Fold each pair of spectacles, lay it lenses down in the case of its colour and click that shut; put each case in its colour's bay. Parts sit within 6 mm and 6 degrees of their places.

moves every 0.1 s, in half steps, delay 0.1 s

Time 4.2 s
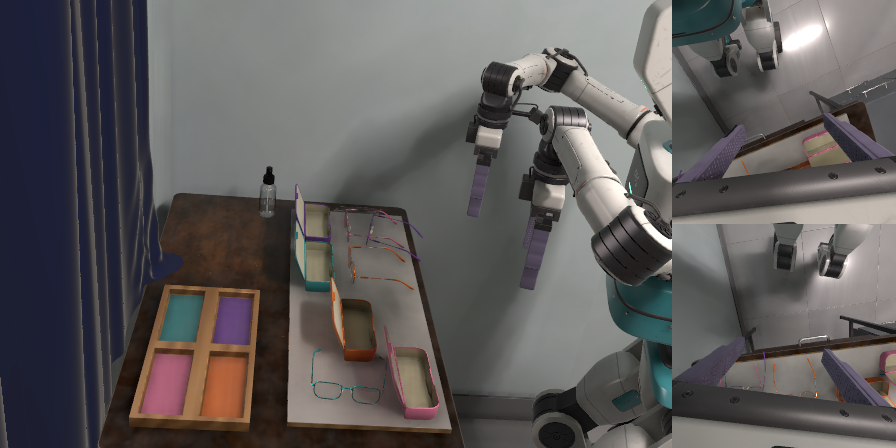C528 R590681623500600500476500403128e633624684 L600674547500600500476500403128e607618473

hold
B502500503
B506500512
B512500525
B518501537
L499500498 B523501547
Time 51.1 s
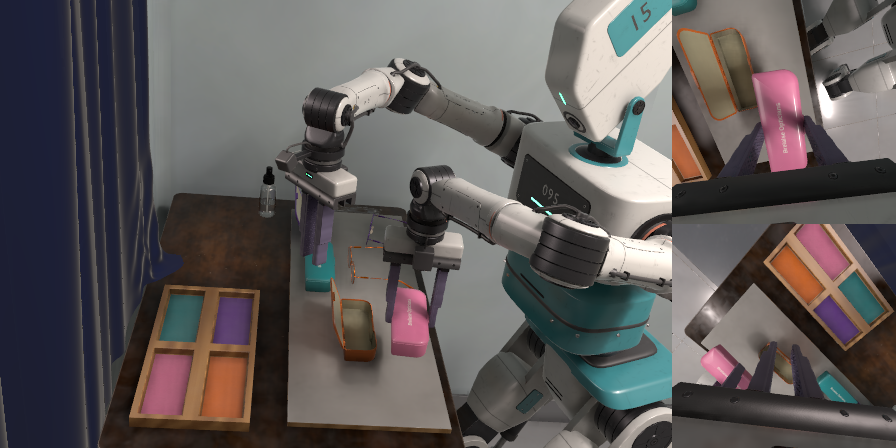C528 R503674544500600500439500580024e541616608 L549700539500600500600500490064e582621473

B502500440
B502500435
R501500502 B503500430
B504500426
B504499423
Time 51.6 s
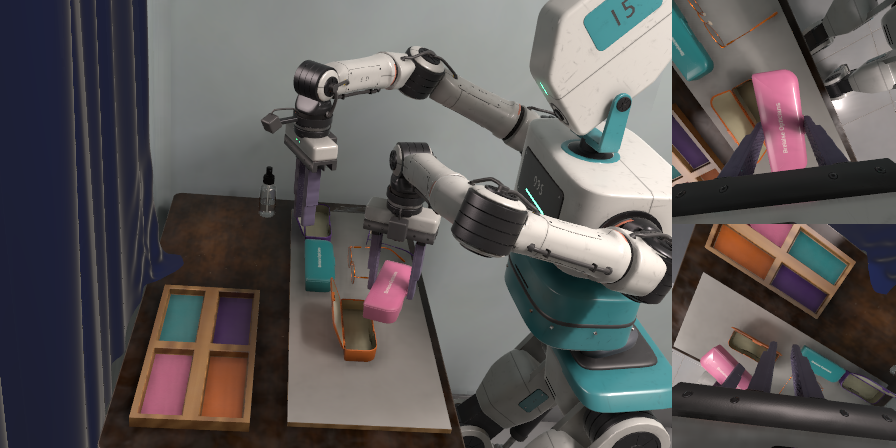C528 R499674580500600500462500593024e552616633 L542700564500600499594500465064e557621491

L501500502 B503499422
L501500502 B503500420
B503500419
B504500420
B504500421
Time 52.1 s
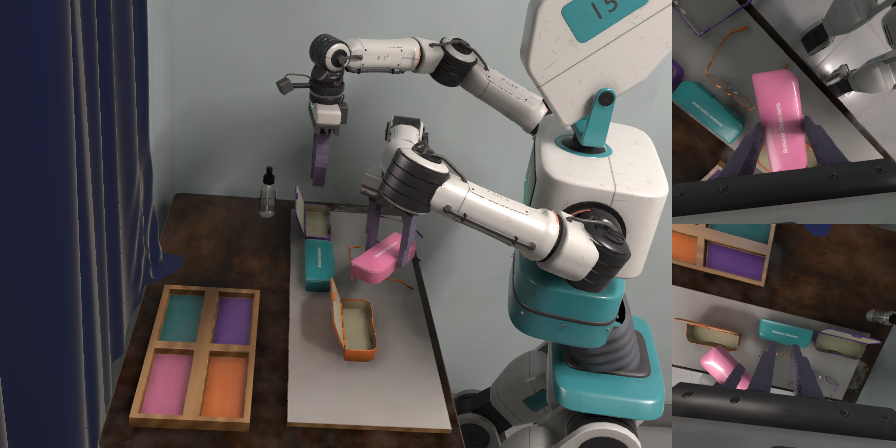C528 R506674619500600500489500599024e569616652 L543700591500600499580500440064e539621514

B503500423
B503499426
B503499429
L500500500502500499500 B503500433
B503500438
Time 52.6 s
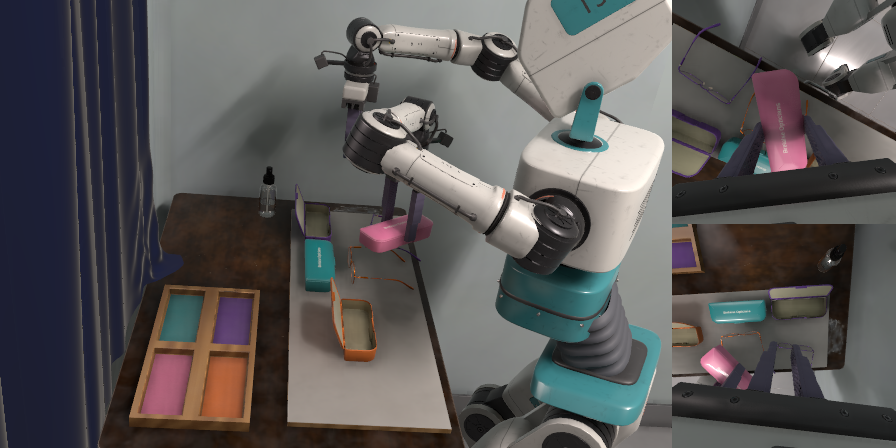C528 R524674655500600500518500598024e595616669 L551700618500600500560500420064e525621546

B503500443
B502500449
B502500456
R499498498 L499500498 B502500463
B501500470
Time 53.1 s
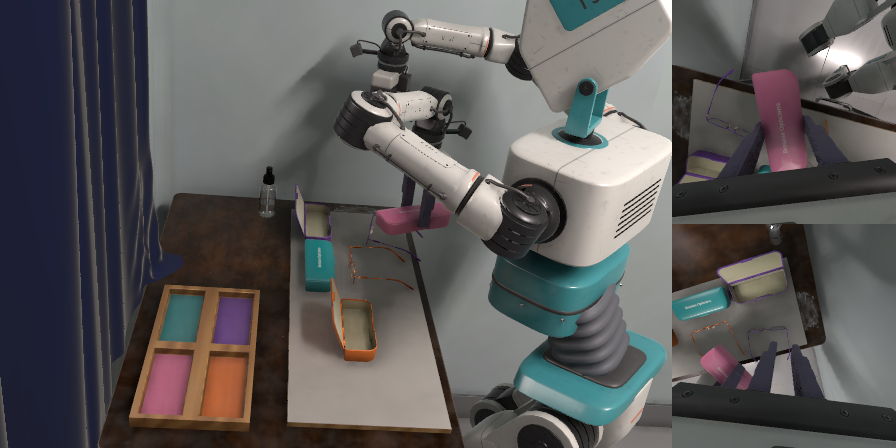C528 R543674677500600500539500592024e618616677 L562700636500600500541500409064e521621574

R499500498 B501500478
B501500486
R497500499 L497498499 B500500493
R497500499
hold
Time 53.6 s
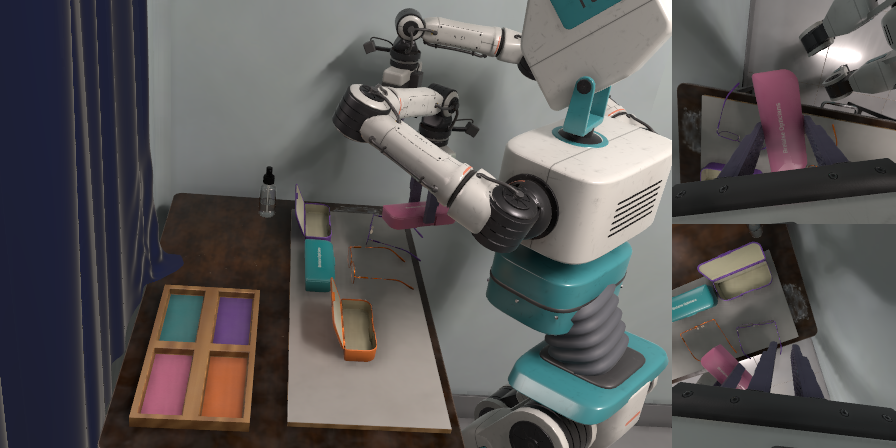C528 R548674682500600500543500590024e623616678 L565700639500600500537500407064e521621579

hold
hold
L484488484500498500500
L466480464500496500500
L446484443500492500500
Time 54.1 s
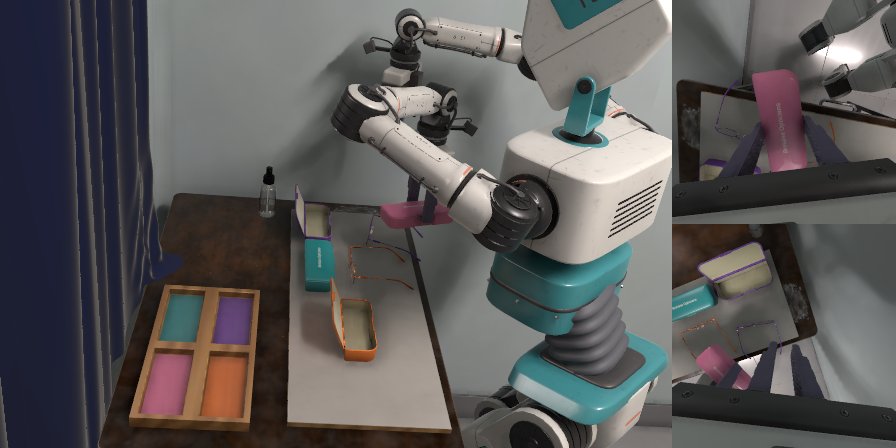C528 R548674682500600500543500590024e623616677 L561698635500600501538501408064e518620574

L429492429498486501500
L419498419497480499500
L416500414499474498500e467508386
L414500410498472501500e476508381
L414500410498472501500e486516384
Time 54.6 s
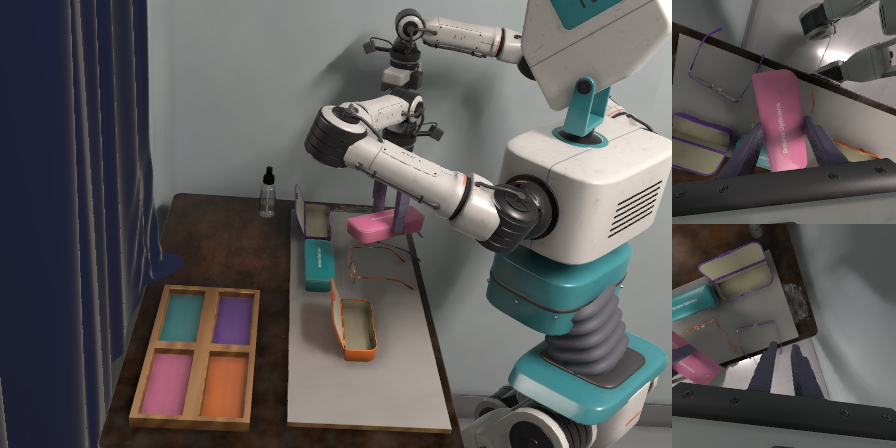C528 R548674682500600500543500590024e623616677 L542697615501600501554501416064e509622551

L412500411498470501500e495526387
L413500413498470501500e503530389
L412500411498470501500e512532397
L412500411498470501500e519532403
L412500411498470501500
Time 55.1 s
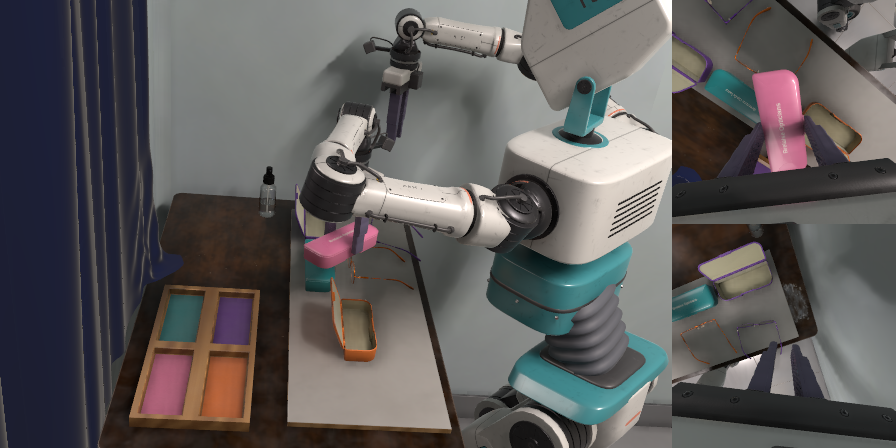C528 R548674682500600500543500590024e623616677 L518697591501600501575500434064e509629518

L412500411498470501500
L411500412496472502500
L411498412496472502500
L411498412498470501500
L411500412498470501500
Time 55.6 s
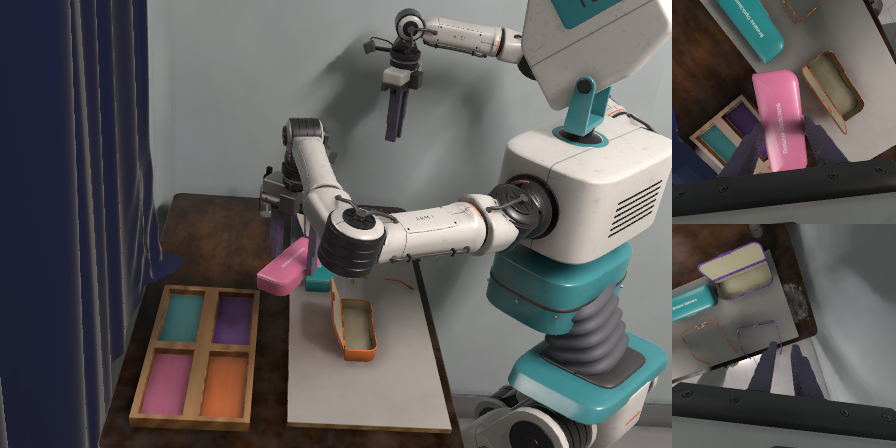C528 R548674682500600500543500590024e623616677 L492697563501600501592500461064e519641494

L412500411498470501500
L412498411498470501500
L411498412498470501500
L411500412496472502500
L411500412497472504500
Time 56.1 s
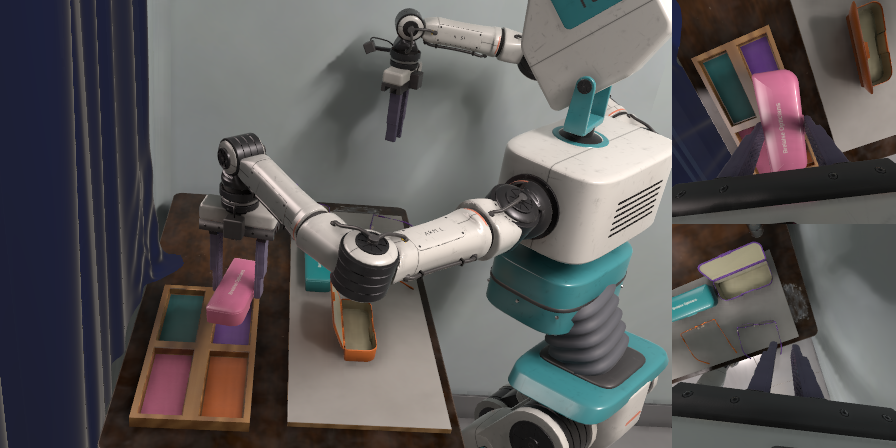C528 R548674682500600500543500590024e623616677 L471697541501600501599499485064e522644489

L411502412499474503500
L414518417498482501500
L423542426496488502500
Re502500499 L447568449497492504500e488494516
L470584475
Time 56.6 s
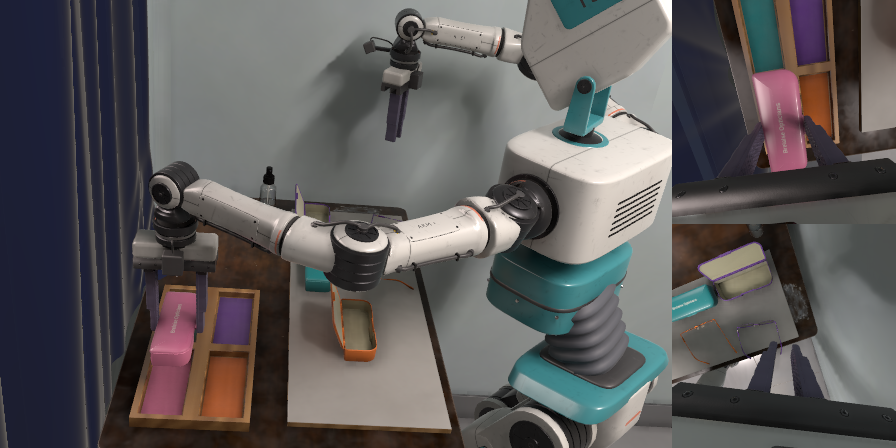C528 R548674682500600500543500590024e623616677 L449707518502600500600498504064e519643494

L486576492
L496560497
L498530501
hold
hold
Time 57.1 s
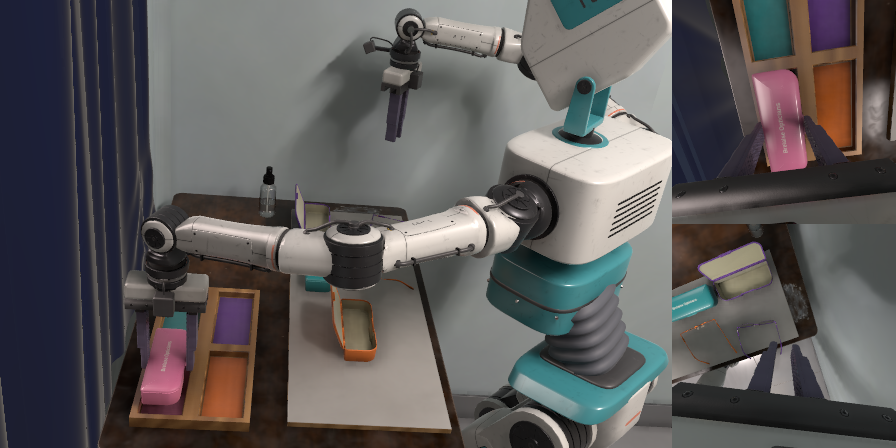C528 R548674682500600500543500590024e623616677 L447720517500600500600500504064e518644494

hold
hold
L497512499
L496524497
L498528496
L499524498
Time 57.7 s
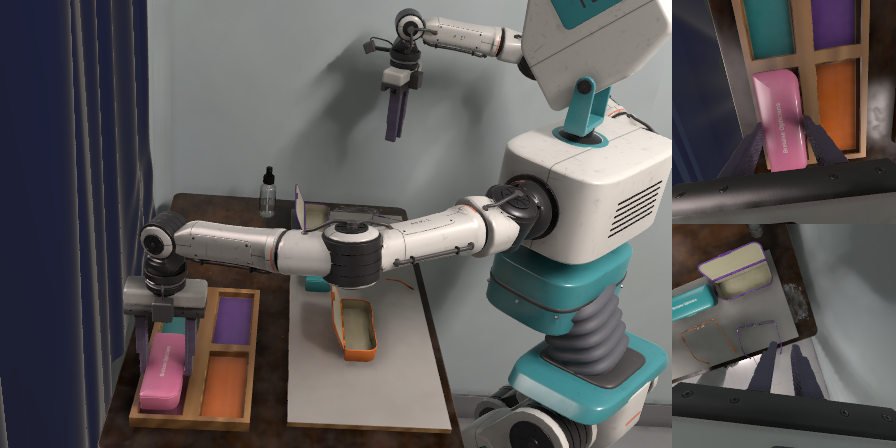C528 R548674682500600500543500590024e623616677 L446723516500600500600500504064e518644495

L502518499
L500512500
L500506500
hold
hold
L500500500
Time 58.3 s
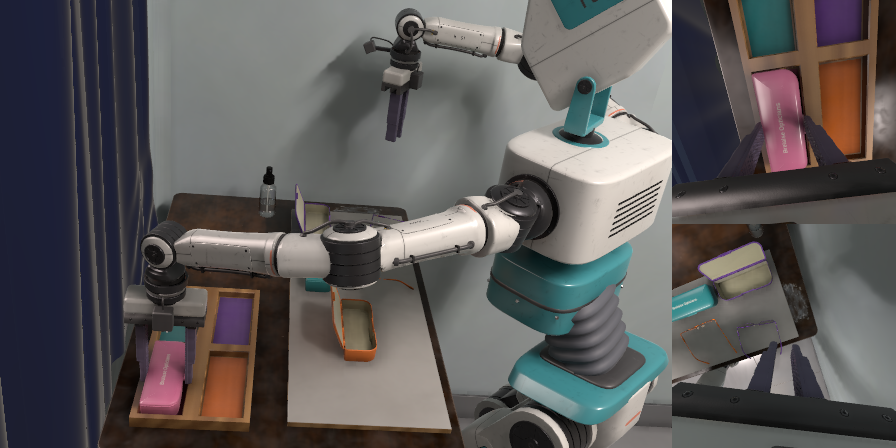C528 R548674682500600500543500590024e623616677 L446727516500600500600500504064e517645495

hold
hold
hold
L500500500500500500522
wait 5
L500494500
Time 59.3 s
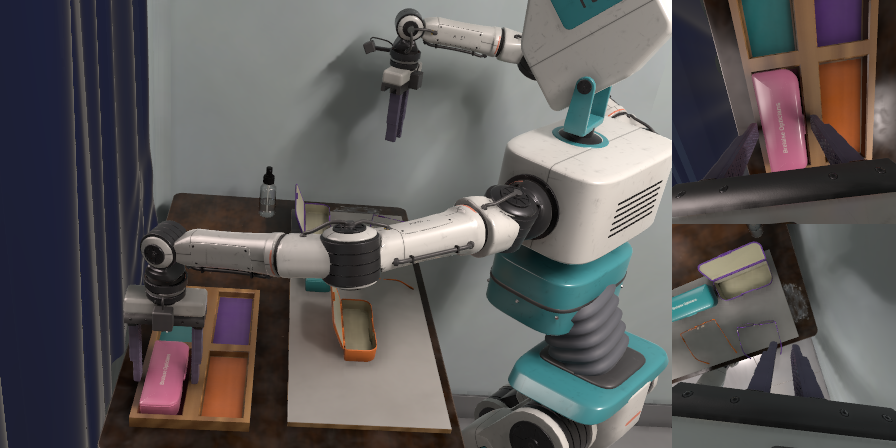C528 R548674682500600500543500590024e623616677 L446727516500600500600500504086e517645495

L500474500
L506460506
L515456524
L528464546500500500497
L547476572
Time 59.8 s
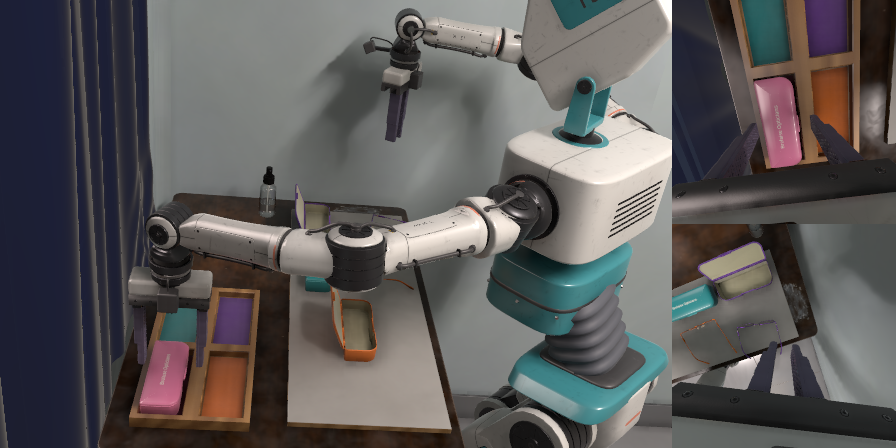C528 R548674682500600500543500590024e623616677 L449718520500600500600500504086e519644493

L561486594
L568494602
L569496604
L567496605
L568496607
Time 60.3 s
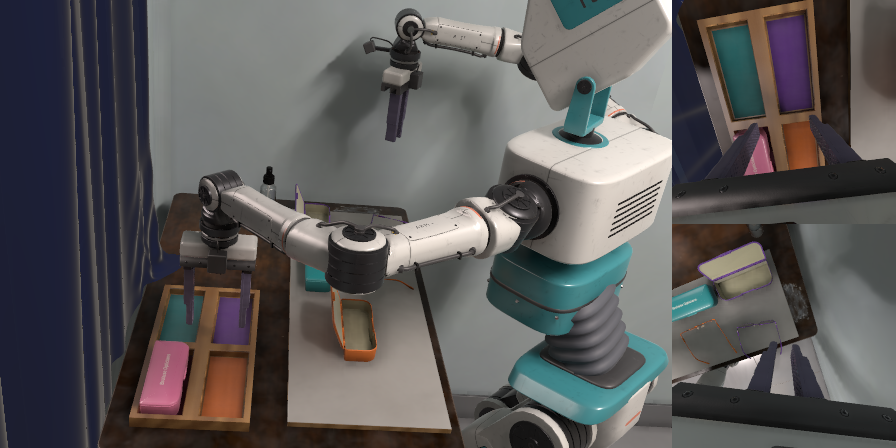C528 R548674682500600500543500590024e623616677 L466715546499600500600501504083e519644492

L568496607e476478543
L567496605
L567494605
L569496604
L567494605e474474574
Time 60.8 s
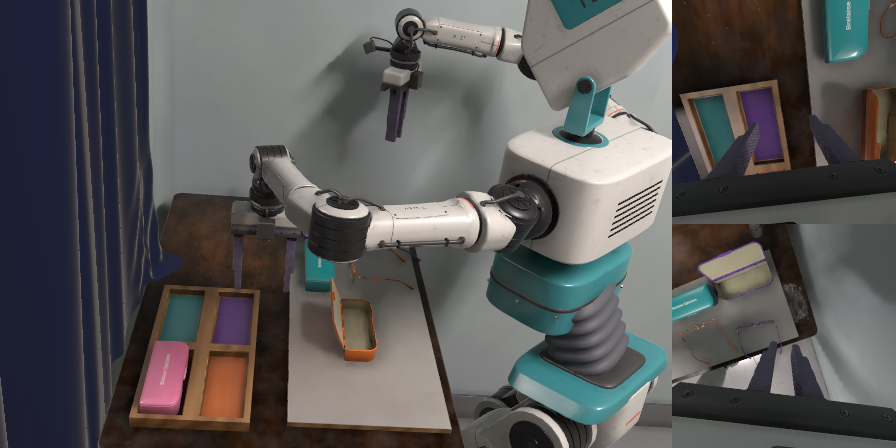C528 R548674682500600500543500590024e623616677 L484714576500600500600500504083e513639504

L567494605
L567494605
L566498603
L564500600
L556506586e497490586
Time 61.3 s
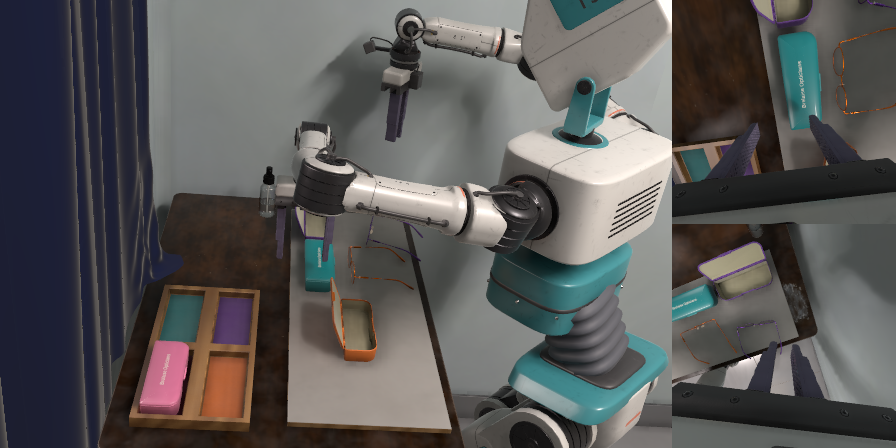C528 R548674682500600500543500590024e623616677 L502713605500600500600500504083e506633528

L541520562e501496564
L522526536
L508516514
hold
L500500500
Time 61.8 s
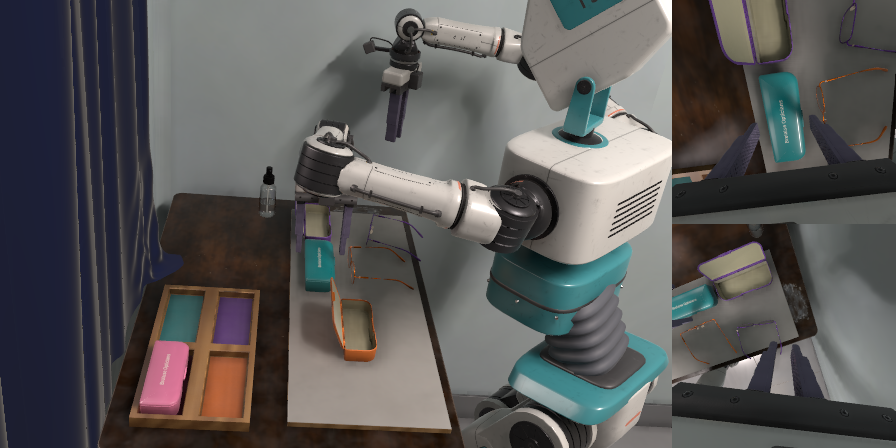C528 R548674682500600500543500590024e623616677 L510717617500600500600500504083e506633544

hold
L500506500
L499518498
L502530499
L500532500
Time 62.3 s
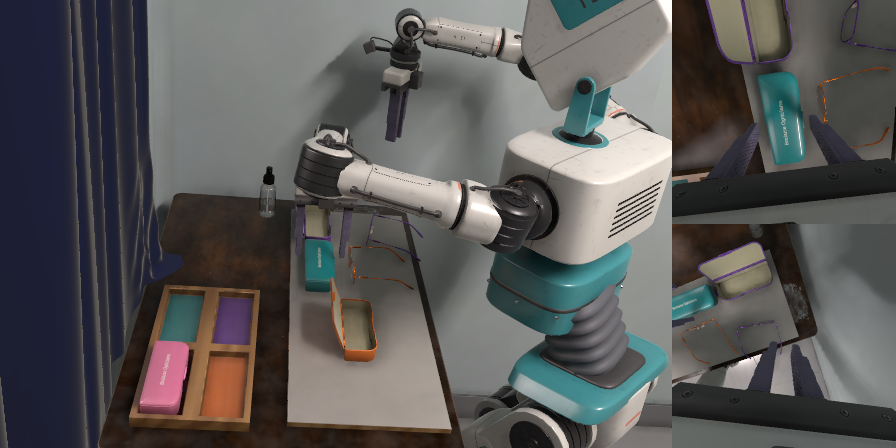C528 R548674682500600500543500590024e623616677 L510720617500600500600500504083e506635544

L500526500
L500520500
L500514500
hold
L500502500500500500460
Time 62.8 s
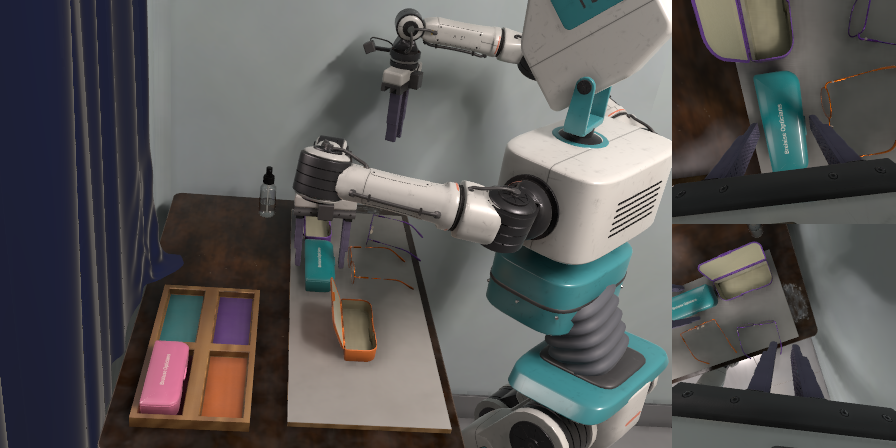C528 R548674682500600500543500590024e623616677 L510725617500600500600500504083e505637545

L500500500500500500460
L500500500500500500460
hold
hold
L500500500500500500490
L496492497500500500490
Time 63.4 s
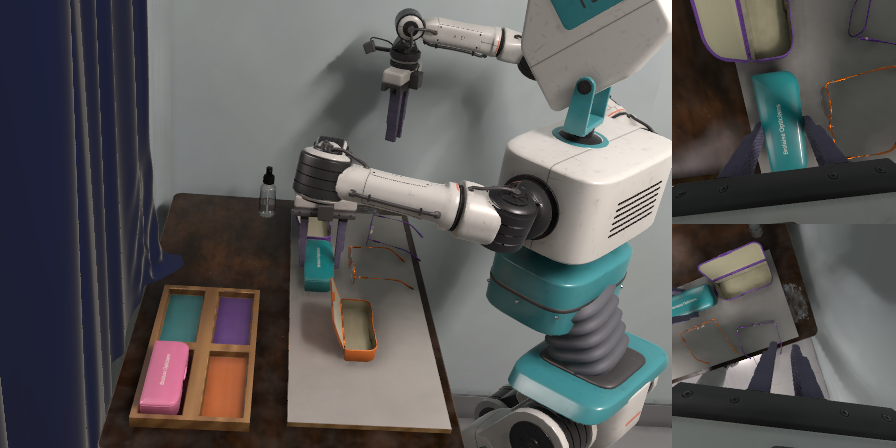C528 R548674682500600500543500590024e623616677 L510725617500600500600500504064e505637545

L488472491500500500490
L471458477
L445464457
L423480439
L410490431e503500439
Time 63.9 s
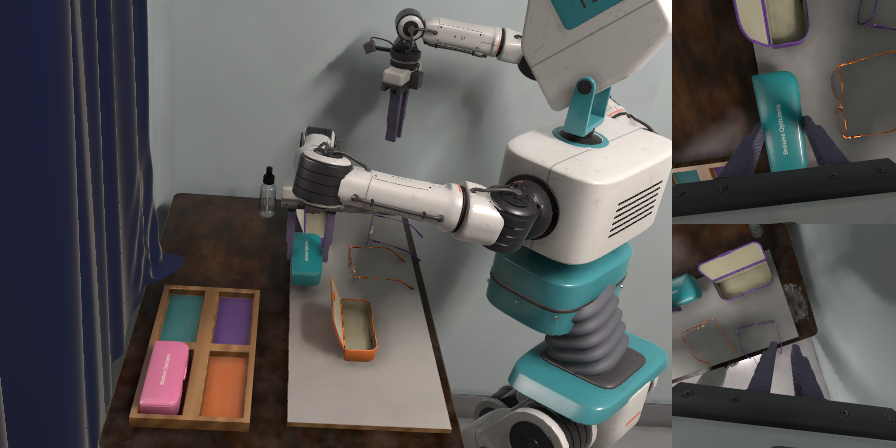C528 R548674682500600500543500590024e623616677 L499718608500600501600500504064e505635534

L405496427
L405498427
L404498425
L404496425
L407498426
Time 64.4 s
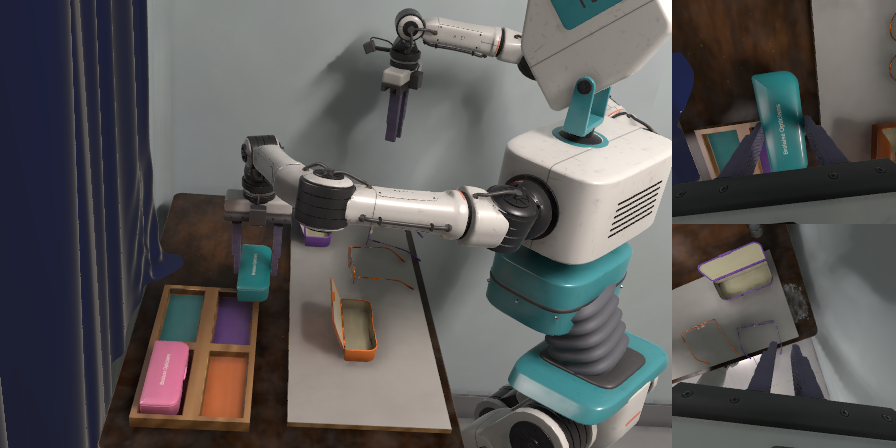C528 R548674682500600500543500590024e623616677 L475717589501600501600499504064e507637522

L407498426e501500490
L408498428
L413498434
L428508444
L448516463
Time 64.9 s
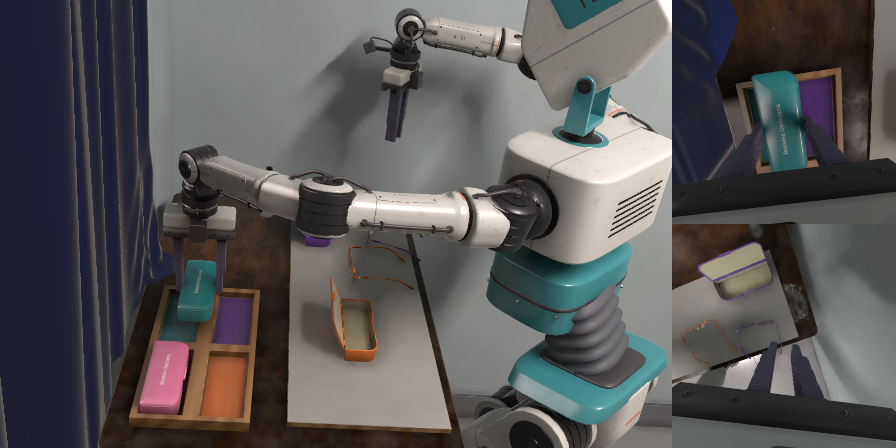C528 R548674682500600500543500590024e623616677 L450716569501600501600499504064e507639520

L468520479
L486512492
hold
hold
hold
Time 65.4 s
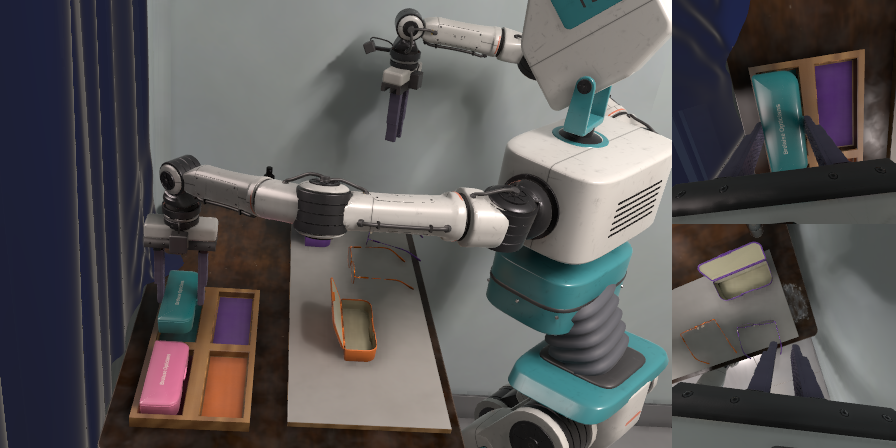C528 R548674682500600500543500590024e623616677 L444720565500600500600500504064e506641523

L501512502
L502524504
L501528502
L501524502498500501500
L501518502
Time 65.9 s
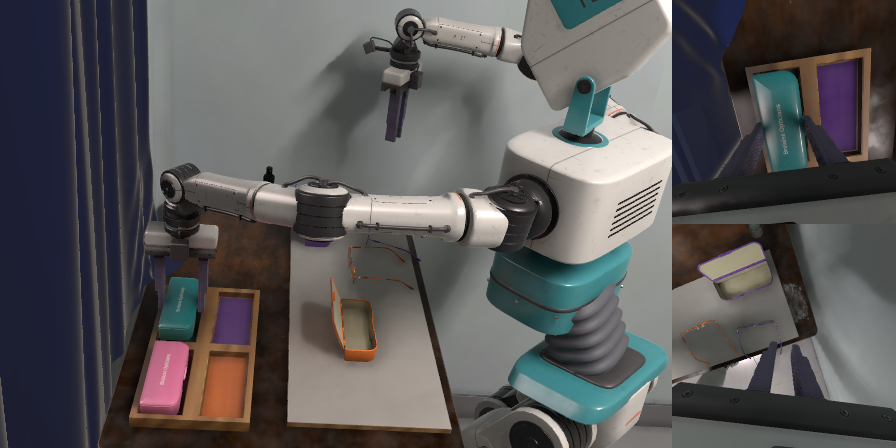C528 R548674682500600500543500590024e623616677 L445725565500600500600500504064e506643524

L498512501
L500506500
L500502500
hold
hold
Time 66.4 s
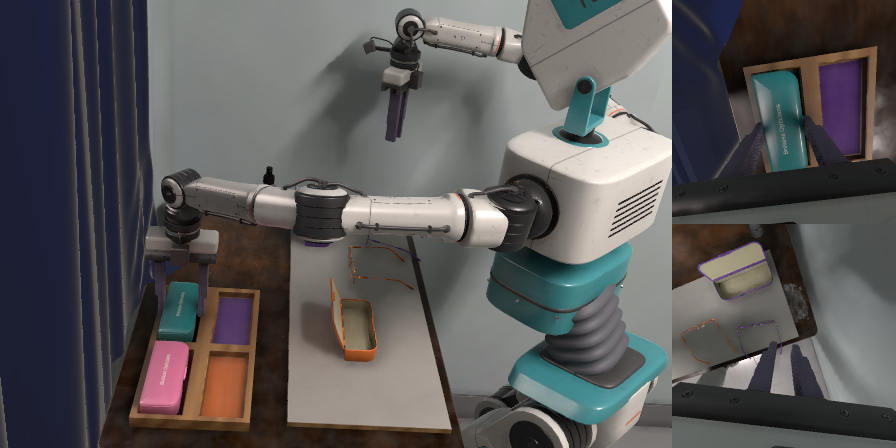C528 R548674682500600500543500590024e623616677 L444727565500600500600500504064e506644524

L500502500500500500522
hold
hold
hold
hold
hold
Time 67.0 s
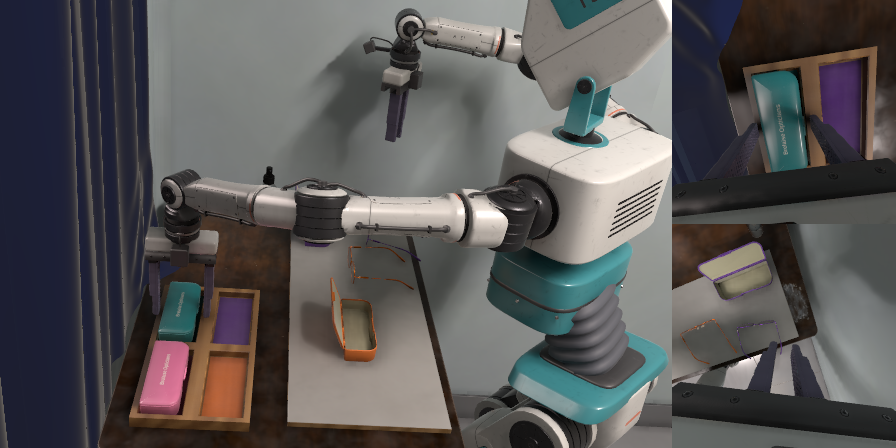C528 R548674682500600500543500590024e623616677 L444727565500600500600500504086e506644524

R505494488499490503476 L500488500
R515482469498474505500 L500468500
R521474454497452511500 L508454507
R521472447496428518500 L522454520
R523470446498414522500 L545466539500502500460
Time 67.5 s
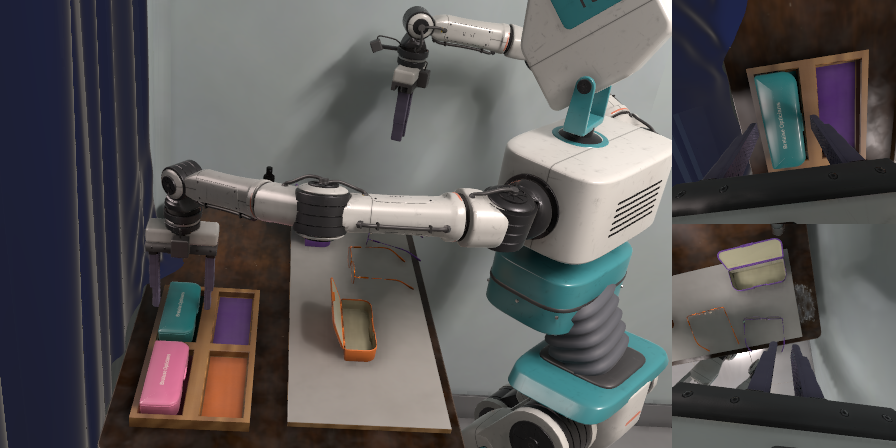C528 R551670676495600499523502597024e628613680 L445721566500600500600500504086e506642523

R522468445500410525500 L568480561498504501460
R522468445504410528500 L583488576499504503460e503484496
R522470445509410529500 L587492580501504502500e501480506
R522470445514412529500 L590494581501506502460
R520470445516412530500 L590494581501506502462
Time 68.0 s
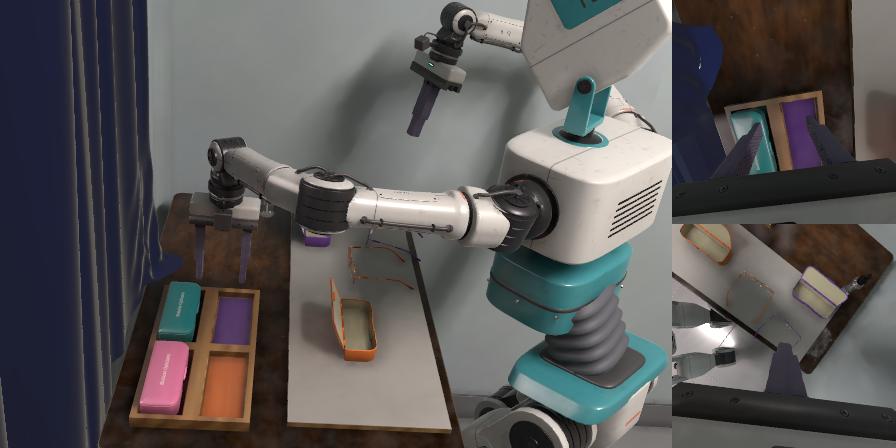C528 R557662660475596490442493581000e643615689 L464715583497600499600503501063e507637521

R520470445520414532500e539514517 L588494582503506501500
R522468445523416533500e537510514 L589494583503506501500
R522466445526416536500 L590496581501506502500
R523468446529420536500 L590496581501506502500
R522472449527432533500 L590496581501504502500
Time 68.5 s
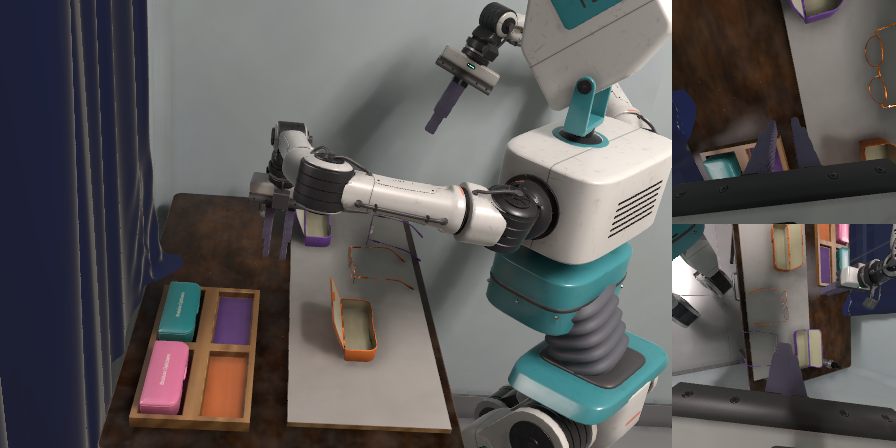C528 R563653645456588481410457509000e654619694 L488714606494600500600506495025e506634532

R521472452520450523500 L588494582501504502500e508480580
R515480465512470514500 L587494580501506502500
L587494580502506504500
R501500497 L590496581502506504500
L590494581501506502500
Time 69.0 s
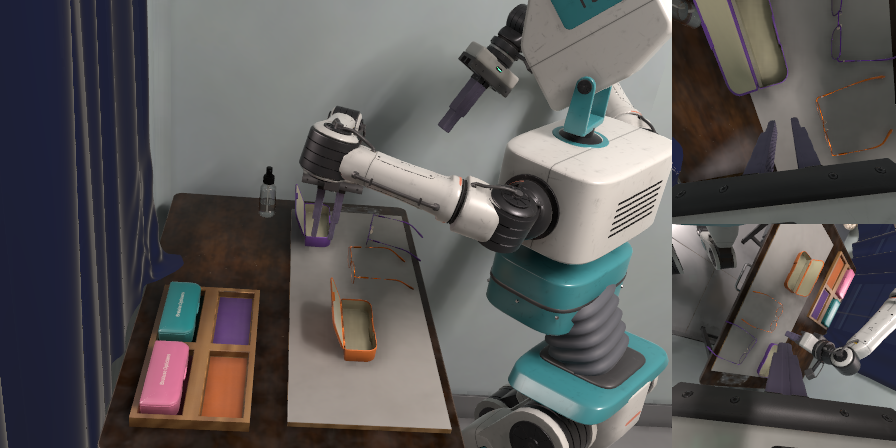C528 R568647635448582476426443466000e657620695 L516712631491600501599509490025e510629560

L587494580501504502500
R500500500500500500500 L584498577501504502500
L571510563501504502500e543500574
L549524544501502502500
L524524523
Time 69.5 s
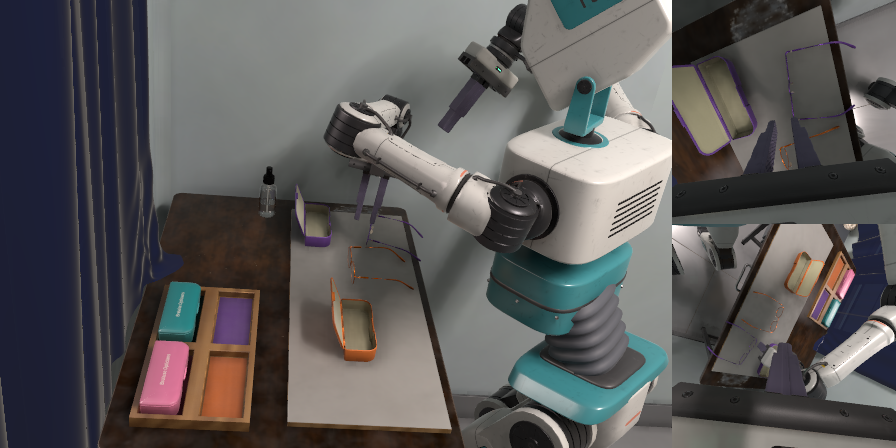C528 R568647635448582476425443466000e657620695 L536712649489599501598511486025e519629580

L508514510
hold
hold
hold
L499510498501502502500
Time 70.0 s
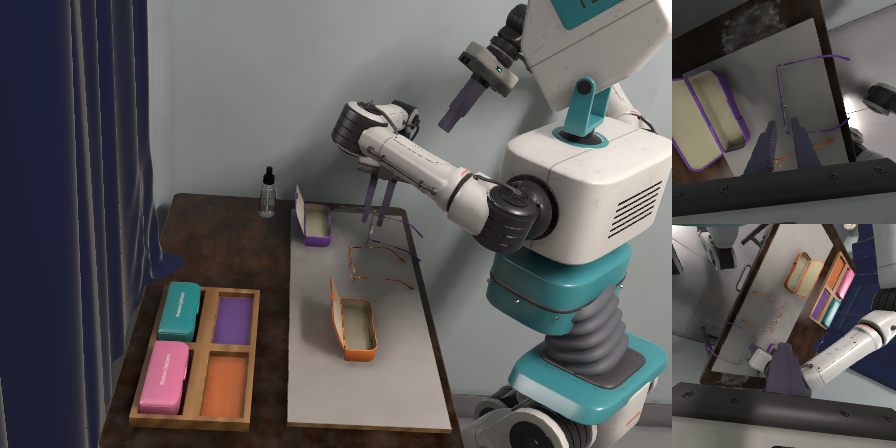C528 R568647635448582476425443466000e657620695 L539716653488599501598512486025e521631583

L498522496
L498526496
L497522499
L498516501
L498512501
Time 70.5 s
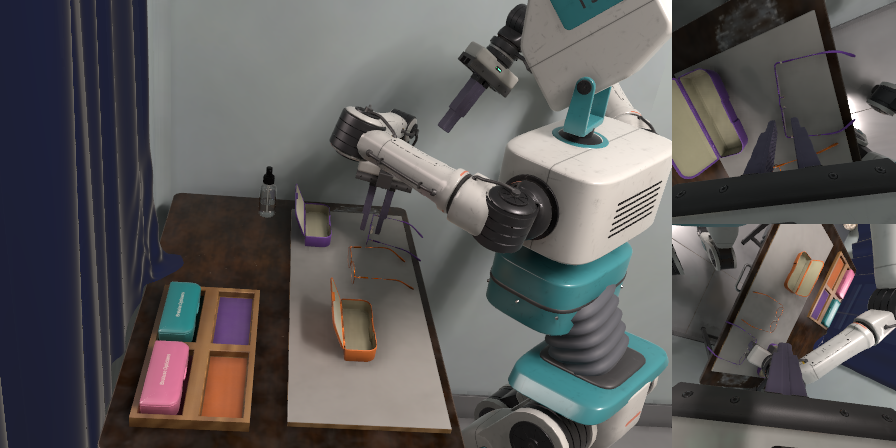C528 R568647635448582476425443466000e657620695 L539721652488599502598513485025e521634584

hold
L500502500503500501476
hold
L500500500500500500500
L500500500
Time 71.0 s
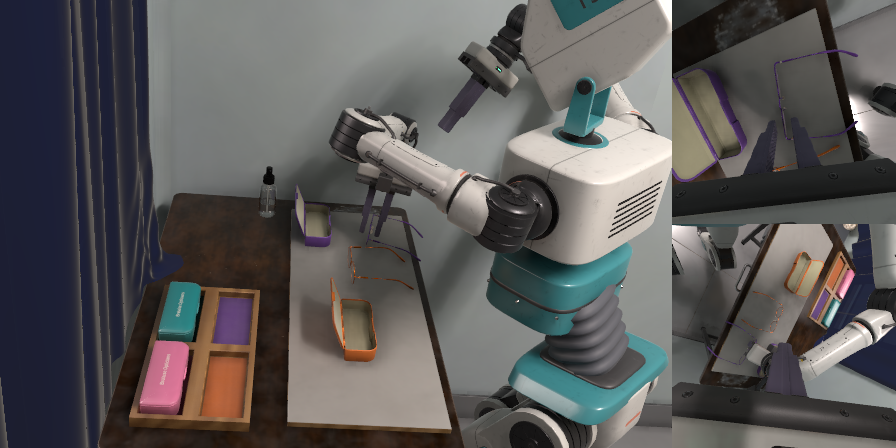C528 R568647634448582476425443466000e657620695 L539722652487599503598513486021e520634583

hold
hold
L500496500
L499476498
L497454495
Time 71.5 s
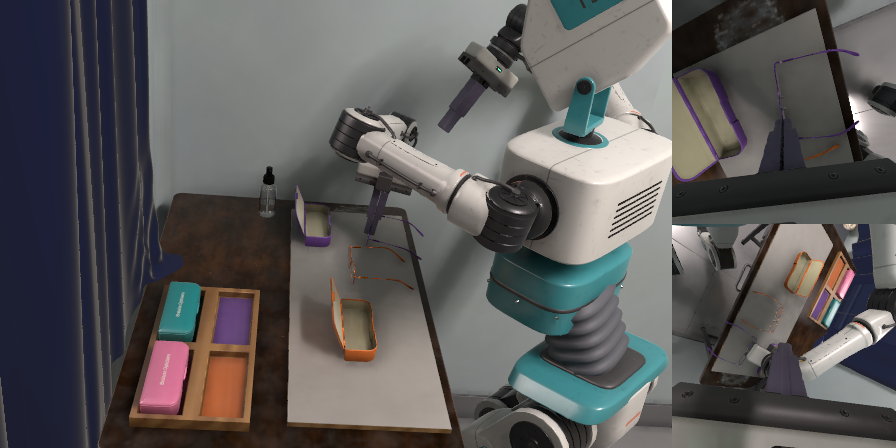C528 R568647635448582476425443466000e657620695 L539720652487599503598513485002e520633583

L493450488499498494500
L490456482498492488500
R500500500 L488462479497484474500
L492466477496478459500
L494468473498470442500
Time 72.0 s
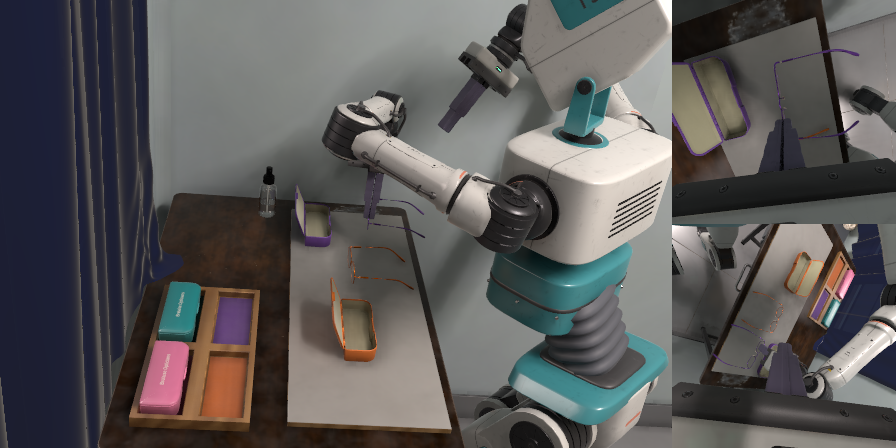C528 R568647635448582476425443466000e657620695 L537709648502600501600498494002e517630577

R497504499 L497468474503464430500
R485520494 L495466475509460424500
R473542488 L493464479513462424500
R461560483 L488464479516468434500
R458568482e465518499 L483466477515474448500
